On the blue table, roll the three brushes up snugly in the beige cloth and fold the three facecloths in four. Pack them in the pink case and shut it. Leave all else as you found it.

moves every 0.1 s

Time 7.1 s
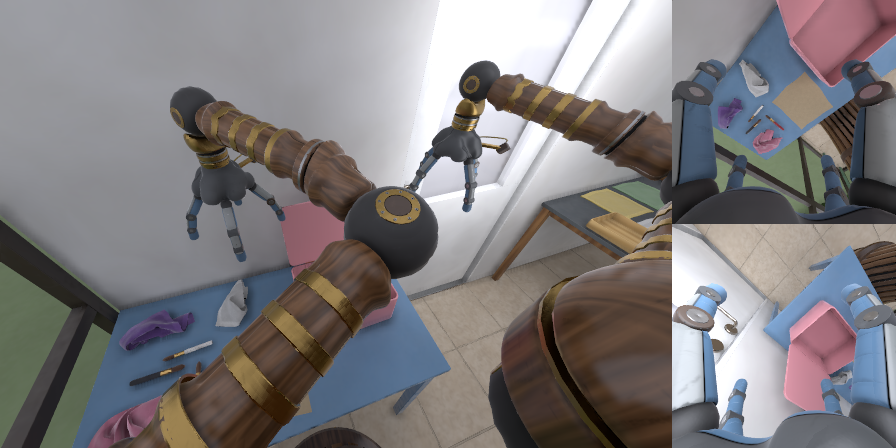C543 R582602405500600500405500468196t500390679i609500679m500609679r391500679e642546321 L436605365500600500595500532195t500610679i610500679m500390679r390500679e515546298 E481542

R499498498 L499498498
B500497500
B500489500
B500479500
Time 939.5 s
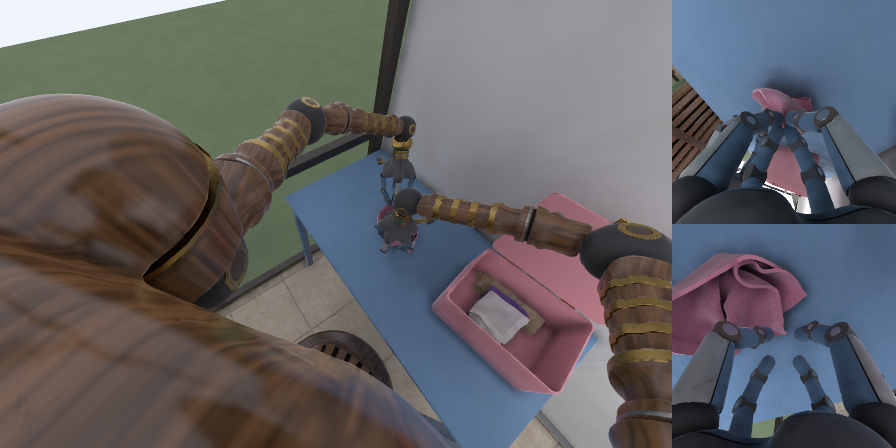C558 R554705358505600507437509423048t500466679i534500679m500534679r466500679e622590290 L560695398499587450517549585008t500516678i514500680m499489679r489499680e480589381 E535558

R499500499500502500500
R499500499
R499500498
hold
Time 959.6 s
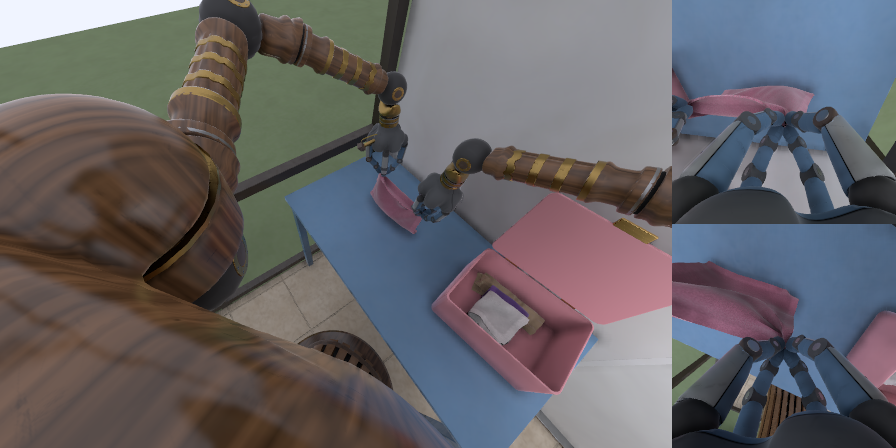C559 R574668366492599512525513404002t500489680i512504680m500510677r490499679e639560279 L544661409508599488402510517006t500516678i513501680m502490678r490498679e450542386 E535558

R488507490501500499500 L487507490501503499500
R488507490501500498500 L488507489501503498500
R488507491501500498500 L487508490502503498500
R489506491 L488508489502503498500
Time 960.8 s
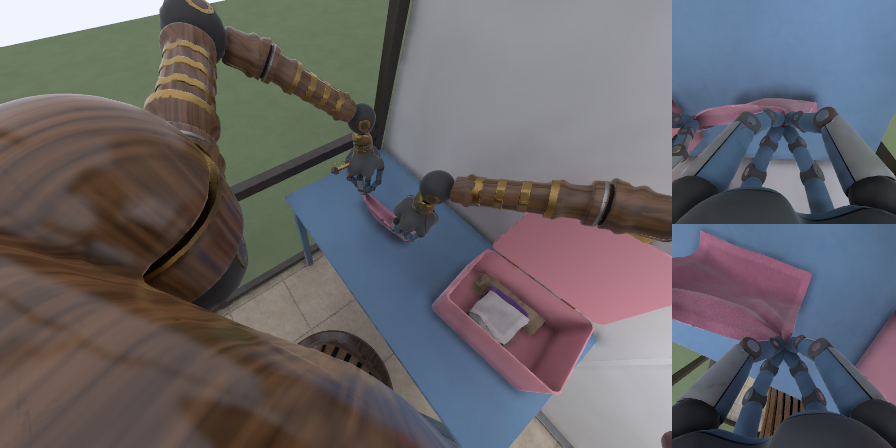C558 R559679355499599516526516405002t500489680i512504680m500510677r490499679e635565284 L528673397515599493407516532006t500516678i513500680m502490678r490498679e433544384 E535558

R489506490501500498500 L488506489502503499500e492506499
R488506490501500499500 L487507489502504498500e491508499
R488506491502500499500 L487507490502504498500
R488507490501500498500 L487507490502503498500
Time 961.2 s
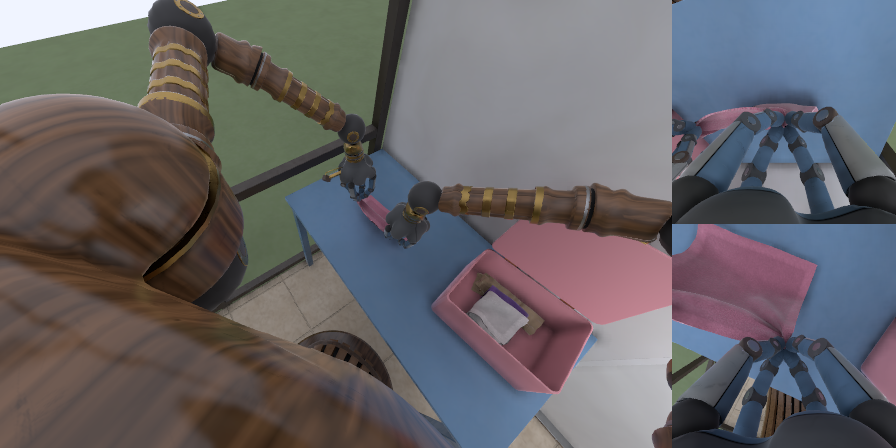C558 R554683352501598518526517405002t500489680i512504680m500510677r490499679e632567287 L522678393517598495409518538006t500516678i513500680m502490678r490498679e428545383 E535558

R488506490501500498500 L487507490502503498500
R489506491 L487507489501504499500
R490506491501500499500 L488506490501503499500
R494503494 L493503493501502499500
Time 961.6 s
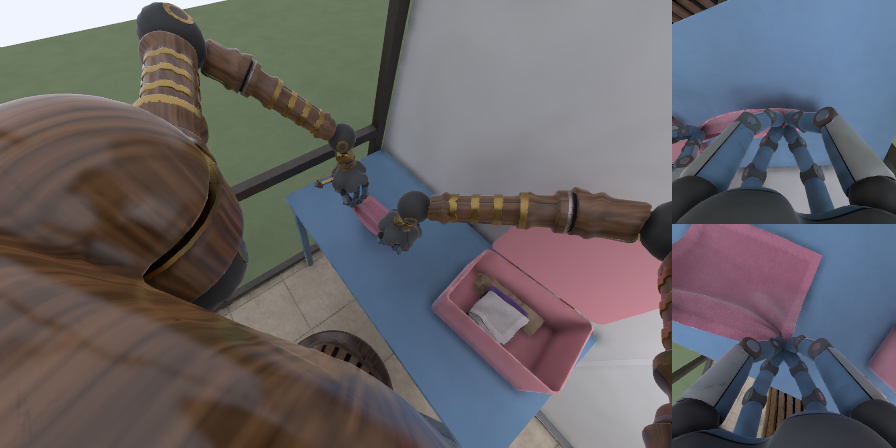C558 R549687348503598519526518405002t500489680i512504680m500510677r490499679e629570289 L517682390519598496411519542006t500516678i513500680m501490678r490498679e423546381 E535558

hold
R500498498
hold
hold
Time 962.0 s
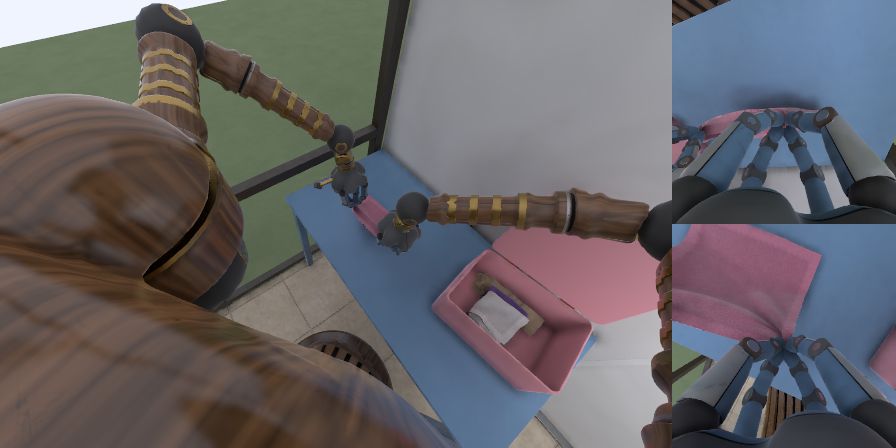C558 R549687348503598519526518405002t500489680i512504680m500510677r490499679e629570290 L517682390519598496412519543006t500516678i513500680m501490678r490498679e422547381 E535558

hold
hold
R500505501500499501500 L498504500499495501500e508506503
R501511503499499501500 L497510502498490502500
R502513504499499502500 L498512503497489503500
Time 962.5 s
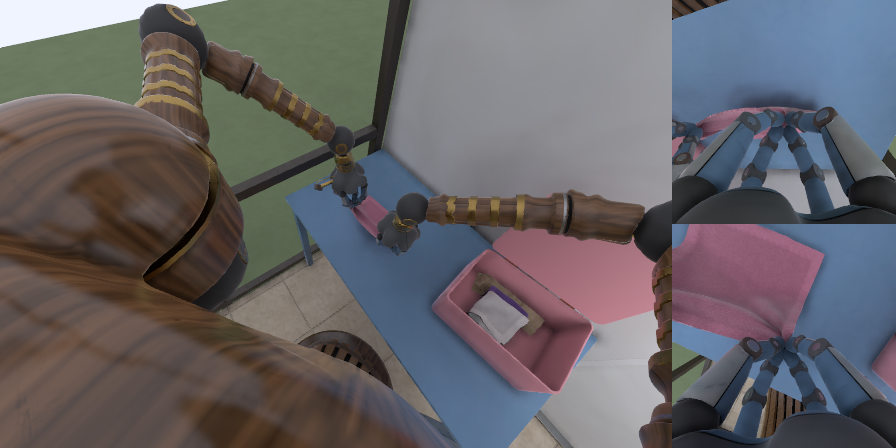C558 R549689349502598518527517405002t500489680i512504680m500510677r490499679e628572290 L516684390518598495408518536006t500516678i513500680m502490678r490498679e423547382 E535558

R501513504499499502500 L497512503497489503500
R501513504499499502500 L497512502497489503500
R500512503499498502500 L497511502497489503500
R502510504499498502500 L499510503497489503500
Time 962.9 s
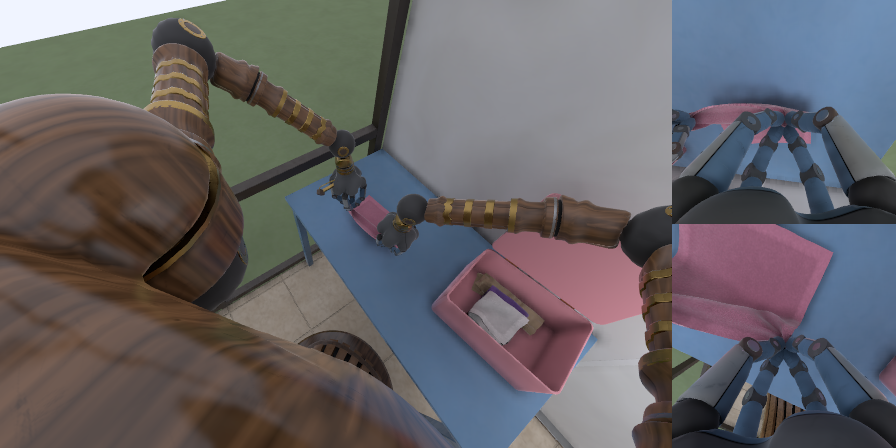C558 R549696351499599516529516406002t500489680i512504680m500510677r490499679e628577289 L514690392514599493403515519006t500516678i513501680m502490678r490498679e425553382 E535558

R504508506499499502500 L502507505498489503500e504522502
R507505508499499502500e498505501 L506504508498489503500e504525502
R508502509499498502500e499501501 L509501510497489503500e509520502
R509499509499498502500 L510499511497489503500
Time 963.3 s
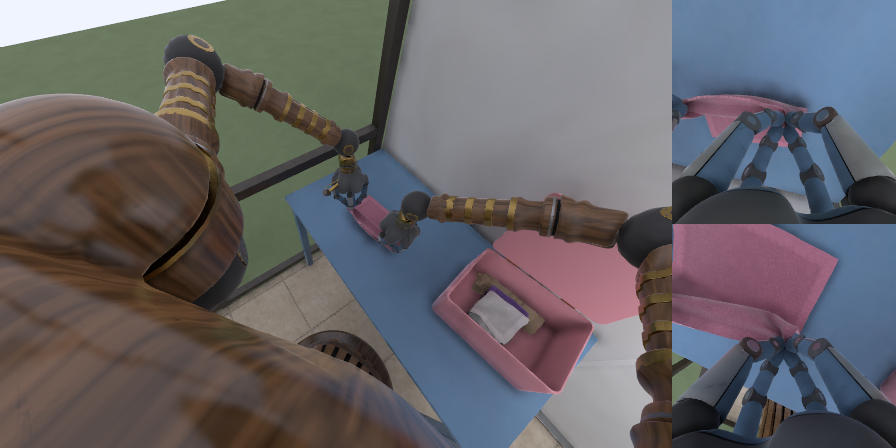C558 R551698355495599514531515406002t500489680i512504680m500510677r490499679e627577290 L517693396511599490401511501006t500516678i513501680m502490678r490497679e427559383 E535558

R509500509499498502500 L510500511498489504500
R509500509499498502500 L511500510498489504500
R509501509499498502500 L511500510498489503500
R508501508499498502500 L510502510499491503500
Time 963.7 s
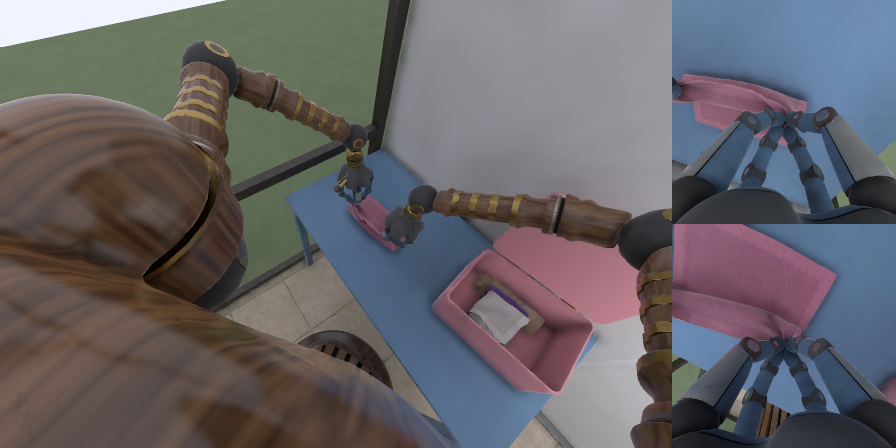C558 R555699359492599512533514406002t500489680i512504680m499510677r490499679e628578289 L520693400508599488401506486006t500516678i513501680m503490678r490497679e433562385 E535558

R508501507499498502500 L510503509499492503500
R508502507 L510503509499493502500e520510503
R508502507499499502500 L511504508499493502500
R508501507499498502500 L511504508499493503500
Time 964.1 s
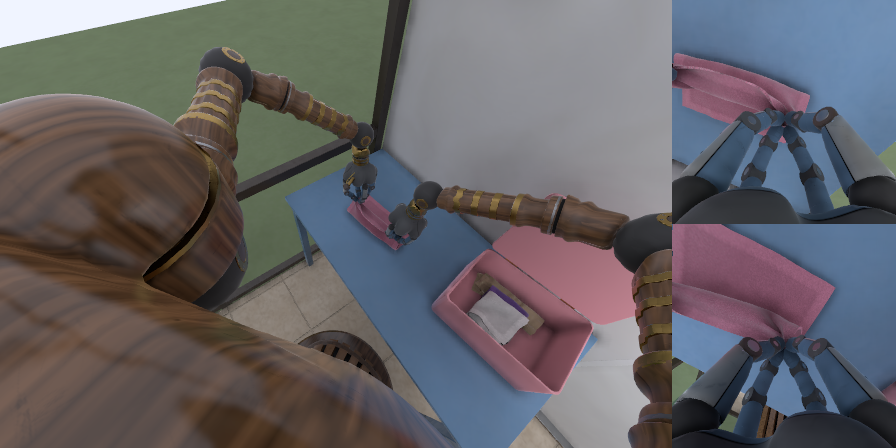C558 R558702363489599510535513407002t500489680i512504680m499510677r490499679e628580288 L525697405505599486404501473006t500516678i513501680m503491678r490497679e441566386 E535558

R509502507 L511504508499492503500
R508502507500498501500 L511503509499493502500
R507502506499498502500 L510504509499493502500
R507503506 L509505508500493502500
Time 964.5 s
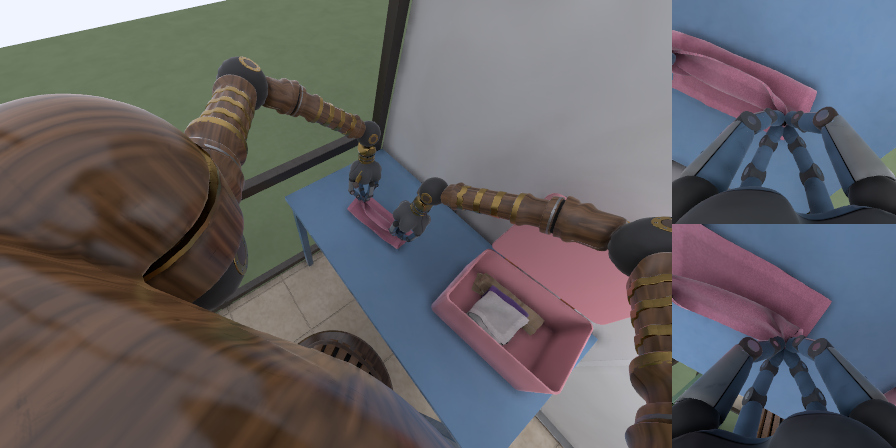C558 R562703367486599508537512408002t500489680i512504680m499510677r490499679e627583288 L530699410503599484407496462006t500516678i513501680m503491678r490497679e447570386 E535558

R508504506500499500500 L509506508500494501500
R507504506501498500500 L510507507500494501500
R507504505501498500500 L509507506501494501500e520514500
R507505505 L509507506501495501500e519512499
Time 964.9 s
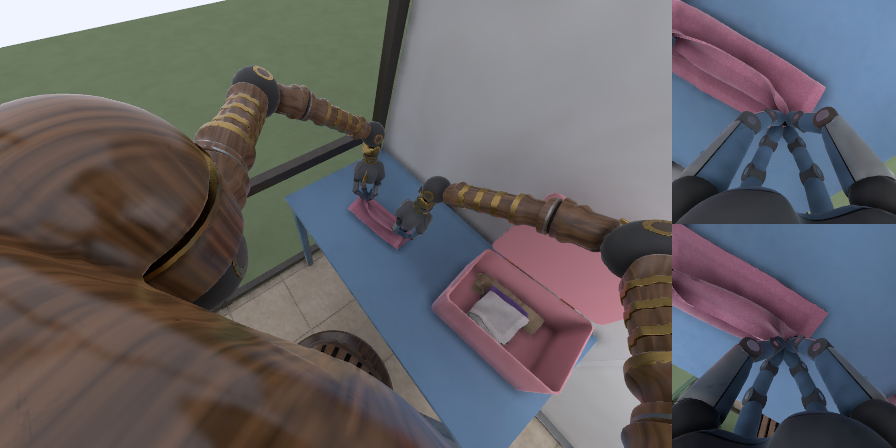C559 R565706370486599507539513409002t500489680i512504680m499510677r490499679e626585288 L534703413502599484411494454005t500516678i513501680m503491678r490497679e453574386 E535558

R507504505501499499500 L509507506500495501500e519515498
R504501502 Le512512498
R501499500500499500500 L501500500
hold
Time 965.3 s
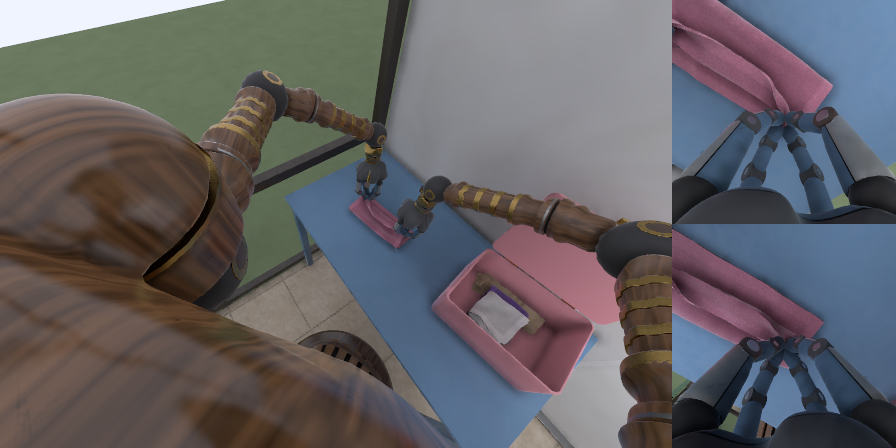C559 R567707372486599508541513409002t500489680i512504680m499510677r490499679e625586288 L536705415502599484414493450005t500516678i513501680m503491678r490497679e457577386 E535558

L500497498
R500498498
hold
hold
hold
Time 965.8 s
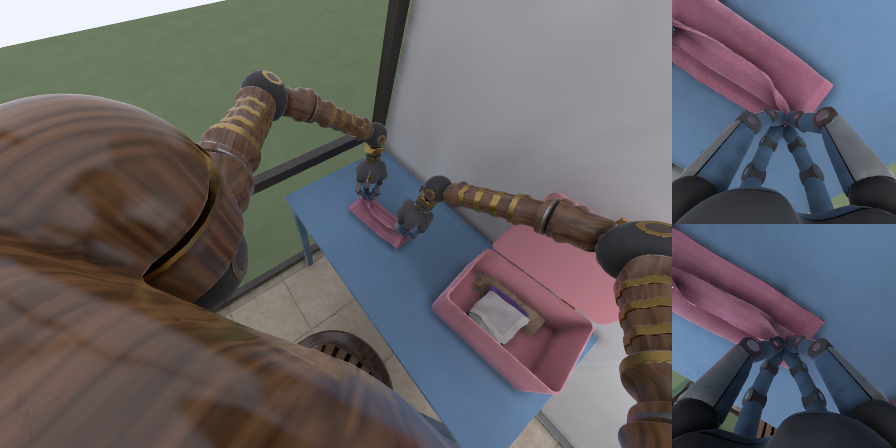C559 R567707372486599507541512410002t500489680i512504680m499510677r490499679e625586288 L536705415502599484413494450005t500516678i513501680m503491678r490497679e457576386 E535558

R501496499499507502500 L501496500500496500500
R502494500499514503500 L501495500500493500500
R503494501498516503500 L502494500500493501500
R503494501498516504500 L502494500499493501500
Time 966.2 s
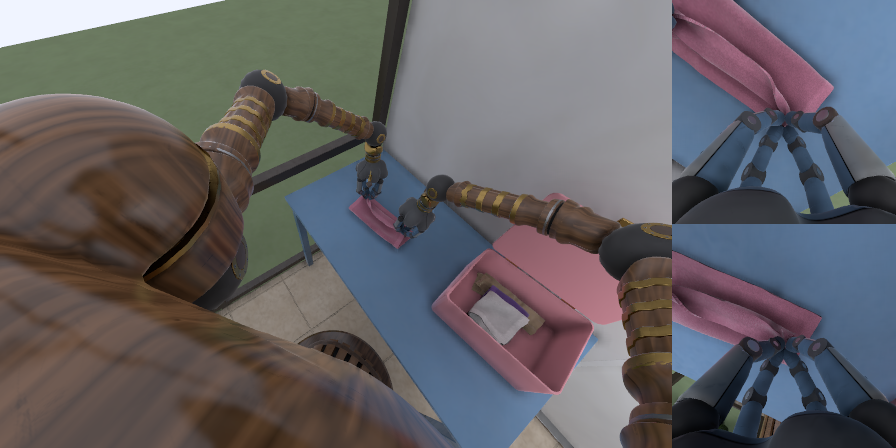C559 R567706373484598508525512404002t500489680i512504680m500510677r490499679e627586287 L537704416503599484418493444005t500516678i513502680m503491678r490497679e457576386 E535558

R503494500498516504500 L502494500499492501500
R502494500499515504500 L502495500500492501500
R502494500499515503500 L502494500500493501500e509502500
R503494500498516503500 L502494500500493501500e509502500
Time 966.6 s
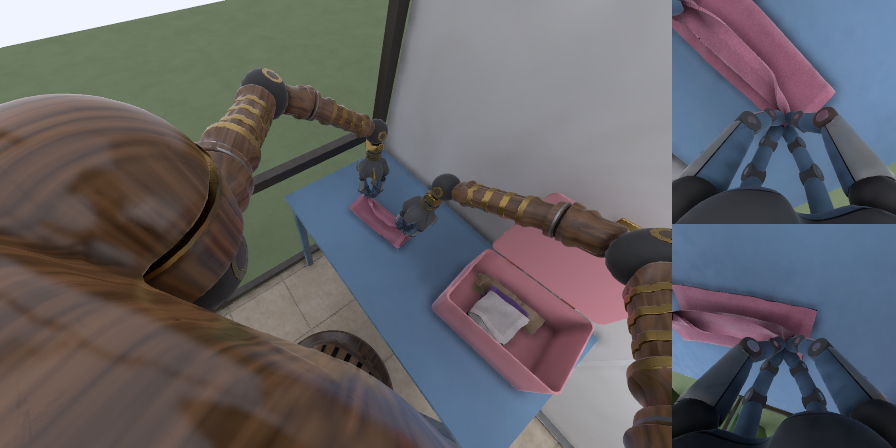C559 R568704373481598510501510400002t500489680i513504680m500510677r490499679e629586285 L537703417503599483425491435005t500516678i513502680m503491678r490497679e457575386 E535558

R502494501498516504500 L502494500500493500500e507502500
R502494501498516504500 L502495500499493500500e505506499
R503494500498516504500 L501494501499493501500e506506499
R503494500499515504500 L501494500500492501500
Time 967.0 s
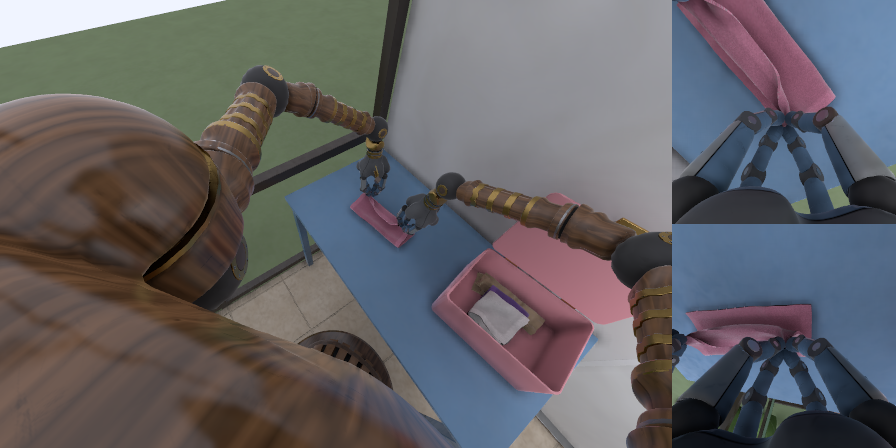C559 R569702374478597511475506403001t500489680i513504680m499510677r490499679e631587283 L538701417504598482432490427005t500516678i513502680m503491678r490497679e458574386 E535558

R503494500499515503500 L502494500500492501500
R502495500498515503500 L502494500500493501500
R502496500496515504500 L503496501499494501500
R503497501494515505500 L503497501498494502500
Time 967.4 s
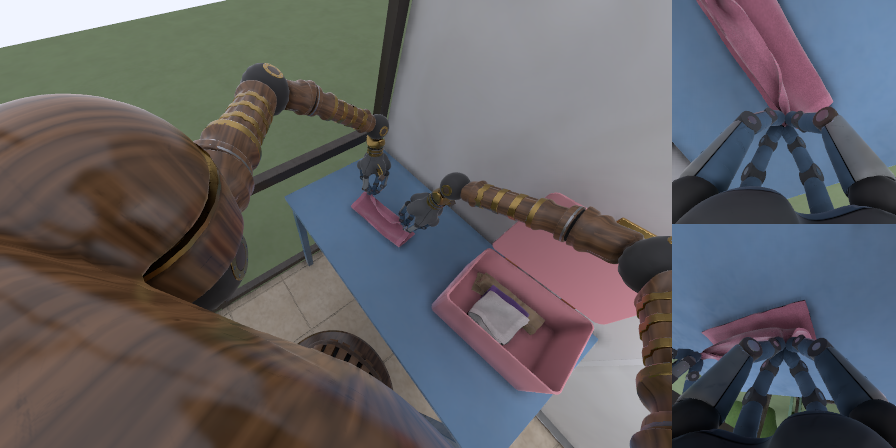C558 R570700375476596513453500412001t500489680i513504680m500510677r490500679e632587282 L539700418504598482441488420005t500516678i513502680m504491678r491497679e459573386 E535558

R503498502494514506500 L503498501498494502500
R503499501494514506500 L503498501499494502500
R504499500494514505500 L502498500499494502500
R503498501494514505500 L502498500498494502500
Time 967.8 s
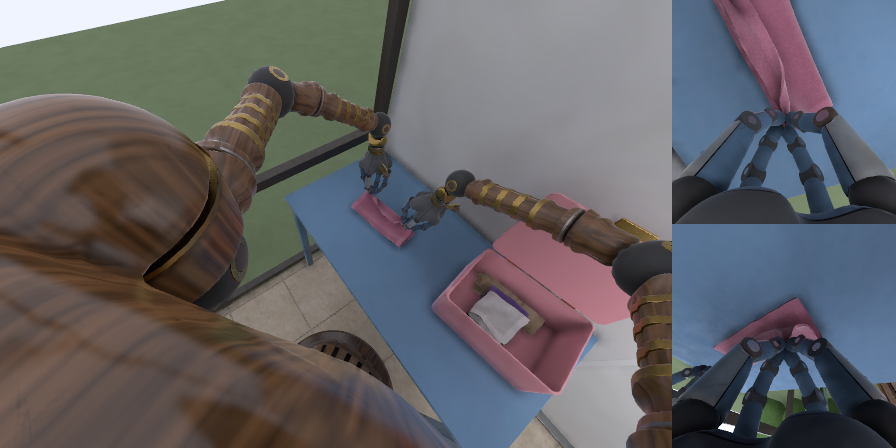C559 R571701376470595510436488424001t500489680i513504680m500510677r490500679e632590281 L540700419503598480449484416005t500516678i513502680m504491678r491497679e461575386 E535558

R503498501494514505500 L502498501498494502500
R503499500494514505500 L502498501498494502500
R504499501494514505500 L503498500499494502500
R503498501494514505500 L503498500499494503500e518508498
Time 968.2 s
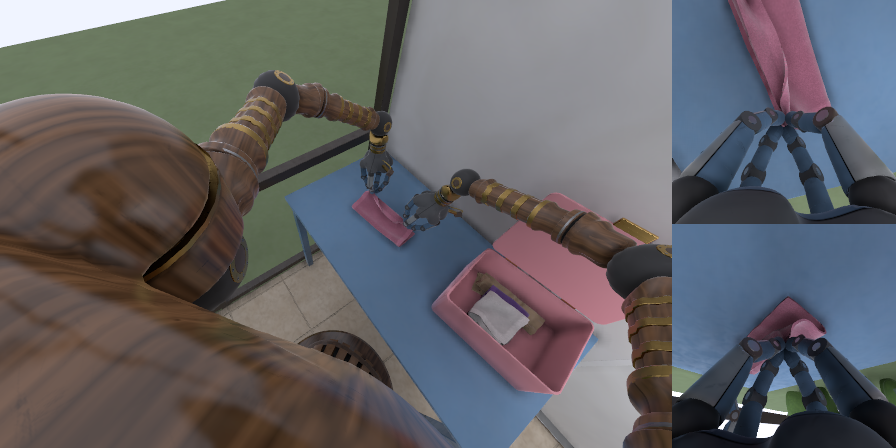C559 R573701377464593508422476442001t500489680i513503680m500510677r490500679e631592281 L541700420502597477458480412005t500516678i513502680m504491678r491497679e464576385 E535558

R503498501494514505500 L503497501498494503500
R504499500494514505500 L503497501498494502500
R504499500494514506500 L502498501499494502500
R503498501494514506500 L502498501499494502500
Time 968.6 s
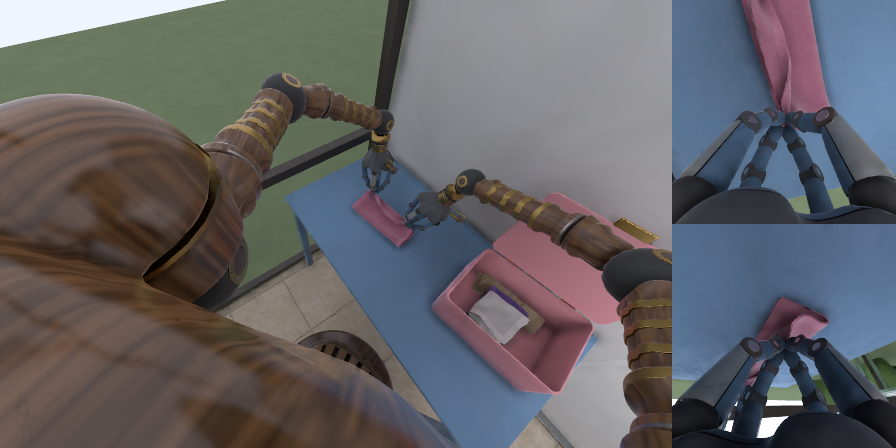C559 R574701378460591508415466460001t500489680i512503680m500510677r490500679e631595280 L542700421501597474465476409005t500516678i513502680m504491678r491497679e468578385 E535558

R503498501494514505500 L503498501498494502500
R503498501495513505500 L503498500498495502500
R502499500497508503500 L501498499499497501500
hold
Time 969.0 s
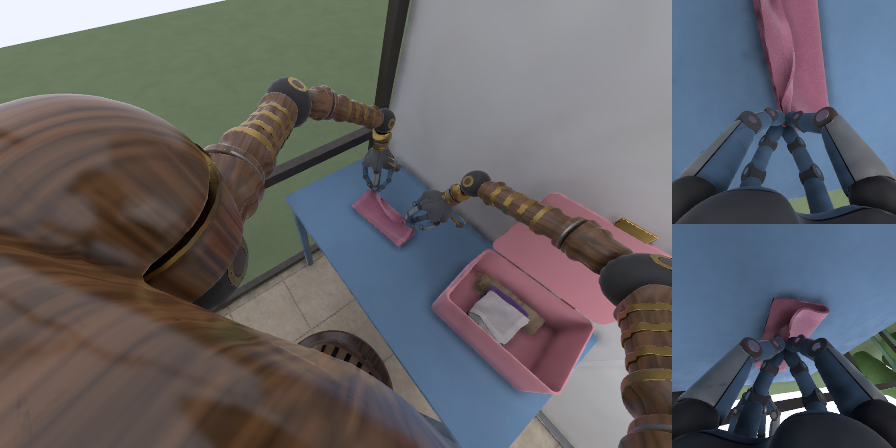C559 R575701379454588509412456481001t500489680i512503680m500510677r490500679e631597279 L543700422500596472474473408005t500516678i513502680m504491678r491496679e471579384 E535558

L500497498
hold
hold
hold
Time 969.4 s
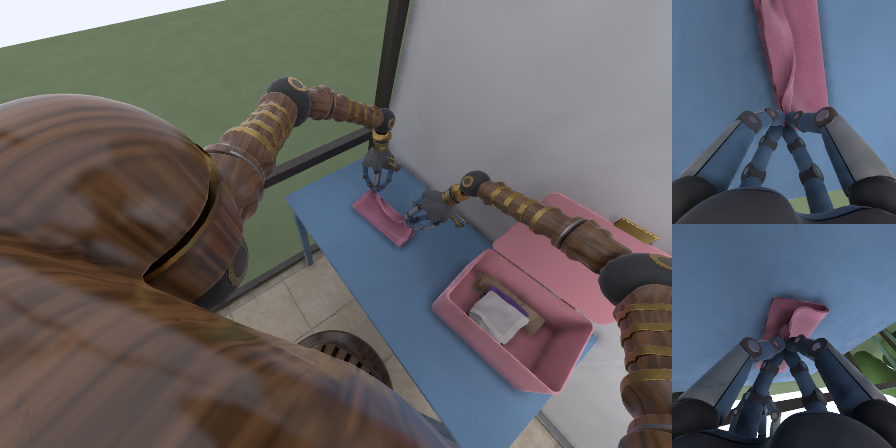C559 R575701379454588509412456481001t500489680i512503680m500510677r490500679e631597279 L543700422500596472474473407005t500516678i513502680m504491678r491496679e471579384 E535558

R504497498500498499500 L501497501
R506496499500496499500 L501497503501501500500
R507495500501496499500 L502497504500502500500
R507495500501496498500 L502496504500502499500
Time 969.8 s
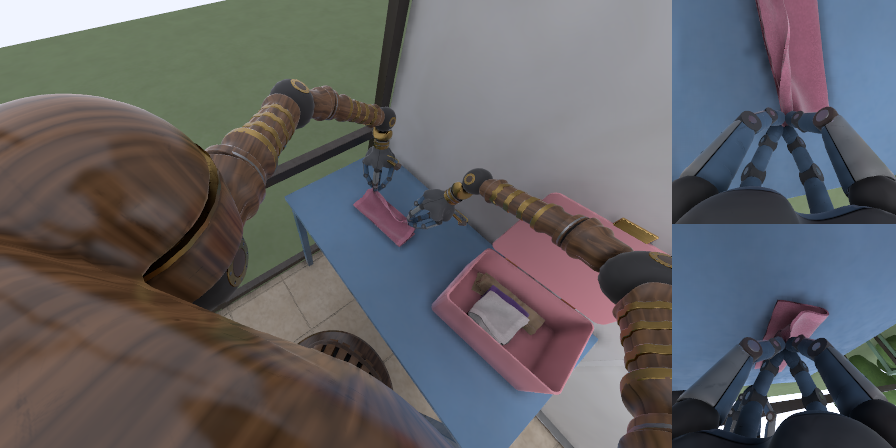C559 R577700379455589507413457477001t500489680i512503680m500510677r490500679e630596279 L544699423500596472472473408005t500516678i513502680m504491678r491497679e472580384 E535558

R508495500501496498500 L501496503500502499500
R508496499501496499500 L501497503501502500500
R508496499501496499500 L502497503501503500500
R508495499501495498500 L502496503
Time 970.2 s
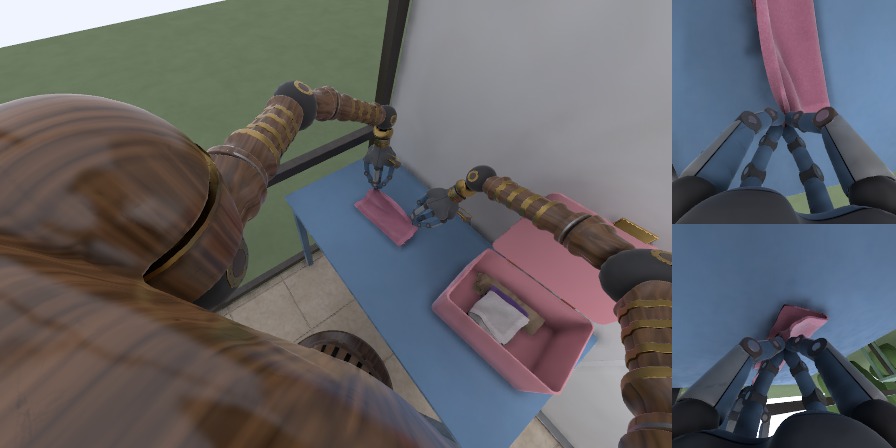C559 R581699380456590505413460470001t500489680i512503680m500510677r490500679e630595280 L545699426500596472468473409005t500516678i513502680m504491678r491497679e474581383 E535558

R507495500501495498500 L502496504500502499500
R507495500501496498500 L502497503500502499500
hold
L500497499
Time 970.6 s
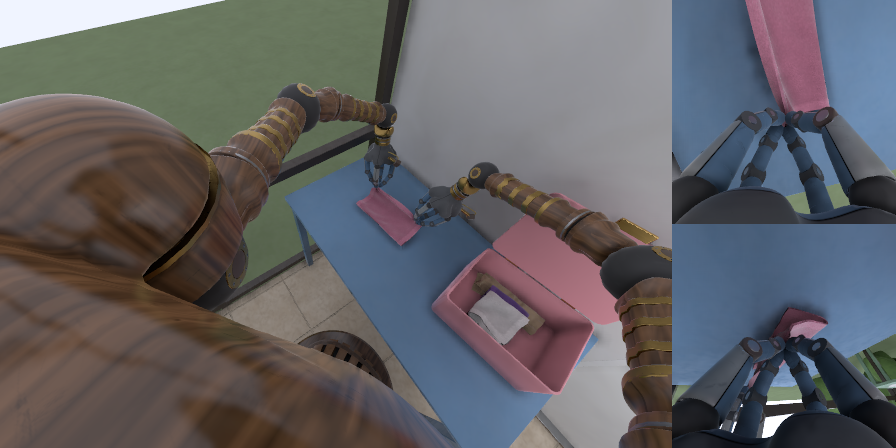C559 R583698380458591504414462465001t500489680i512504680m500510677r490500679e630594281 L545699427500596472466473410005t500516678i513502680m504491678r491497679e476582383 E535558

hold
hold
hold
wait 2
R497494496501499498500 L495493495501502499500e499497501
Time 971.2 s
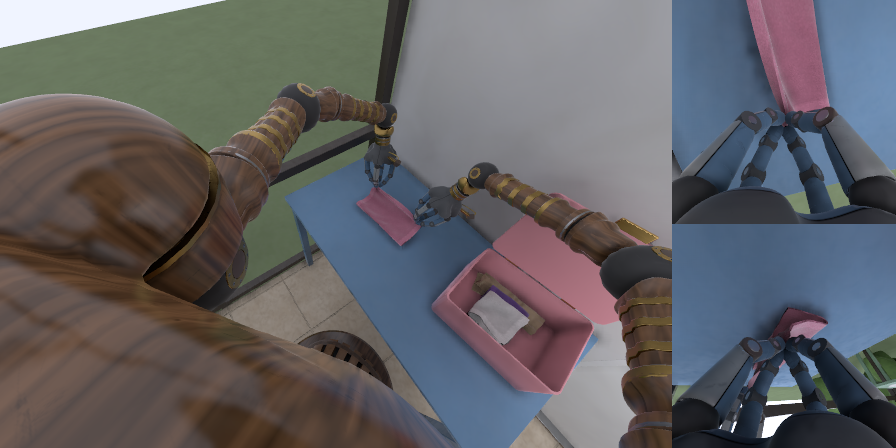C559 R583698380458591504414462465001t500489680i512503680m500510677r490500679e630594281 L545698427500596472466474410005t500516678i513502680m504491678r491497679e476582383 E535558

R493489493503498496500 L491488492502504498500
R491487492504499495500 L488485491502505497500
R491487492504499495500 L488486490502505497500
R491487493503498496500 L489487491502505497500
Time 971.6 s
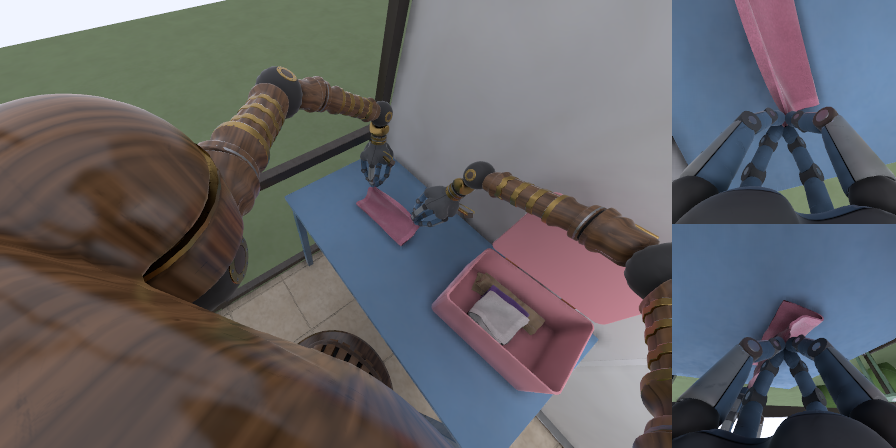C558 R579694378465593509413471461001t500489680i512504680m500510677r490500679e634588279 L541693424502597475458478412005t500516678i513502680m503491678r491497679e466574386 E535558

R492488493503498496500 L490487492502505497500
R492489493503498496500 L490487492502505497500
R492488492503498495500 L490487491502505497500e485493501
R491489491502499496500 L489488490501504498500e487492500
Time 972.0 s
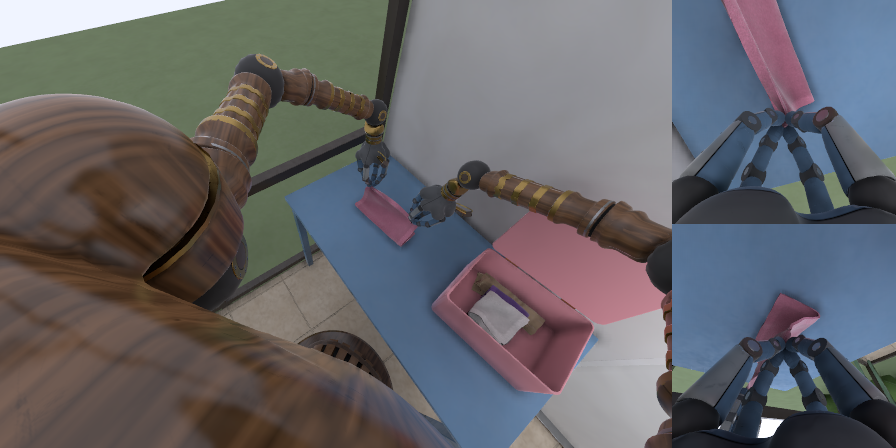C559 R575690375471595512412479458001t500489680i512504680m500510677r490500679e637581279 L536689421505597478451483414005t500516678i513502680m503491678r490497679e456569387 E535558

R490490490501499496500 L488489490501502499500e489492500
R489492489500499496500 L488492490502501499500
R488493490499500497500 L488492489502501500500
R488494489498500497500 L488493489502500501500
